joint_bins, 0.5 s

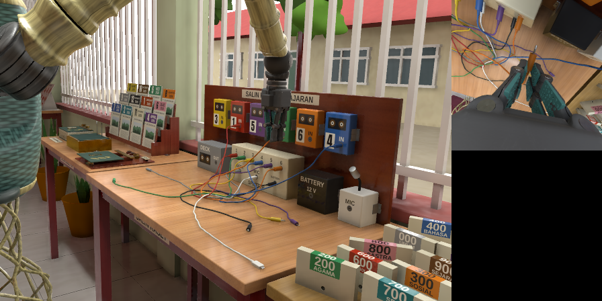R joints 140 31 8 97 -39 -49 21, 760 -416 236, 1 1 -100, -14 -99 -1, 10. Torso joints 690. Base. Camera -325 -1123 425, 76 63 -18, 64 -76 3

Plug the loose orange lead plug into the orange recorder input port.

108 128 131 89 142 115 125 1 128 128 128 128
